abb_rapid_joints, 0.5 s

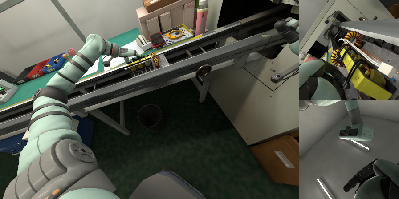R joints 86 37 -45 68 -135 -98 -139, 606 -7 959, 12 88 47, -84 -17 52, 9, tips 13 24 104, 13 55 105, 6 36 62. L joints 27 89 8 86 138 -71 -31, 596 458 787, 19 -7 -98, -68 71 -19, 11, tips 14 -23 90, 15 -56 92, 5 -36 62. Torso joints 44. Camera 290 56 1100, 35 50 -79, 55 -79 -27
T_ROB_R: MoveAbsJ [85.8,37.4,-45.3,67.7,-134.6,-97.6,-138.9], vmax, fine, tool0;
T_ROB_R: g_MoveTo 8.8;
T_ROB_R: Set_thumb [12.6,24.3,104.2];
T_ROB_R: Set_index [13.0,55.1,105.3];
T_ROB_R: Set_middle [5.7,36.4,61.7];
T_ROB_L: MoveAbsJ [27.1,89.4,8.3,85.8,137.9,-71.2,-31.1], vmax, fine, tool0;
T_ROB_L: g_MoveTo 11.0;
T_ROB_L: Set_thumb [14.4,-22.7,90.4];
T_ROB_L: Set_index [14.8,-56.2,91.8];
T_ROB_L: Set_middle [5.3,-36.5,62.0];
Set_torso [43.7];

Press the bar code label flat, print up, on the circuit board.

T_ROB_R: g_MoveTo 9.3;
T_ROB_R: Set_thumb [12.7,25.0,104.2];
T_ROB_R: Set_index [12.6,55.6,104.5];
T_ROB_R: Set_middle [5.6,36.4,61.9];
T_ROB_L: MoveAbsJ [31.0,89.0,4.9,85.4,136.9,-71.1,-30.3], vmax, fine, tool0;
T_ROB_L: g_MoveTo 11.6;
T_ROB_L: Set_thumb [14.4,-22.0,90.4];
T_ROB_L: Set_index [14.8,-56.1,91.7];
T_ROB_L: Set_middle [5.3,-36.4,62.0];
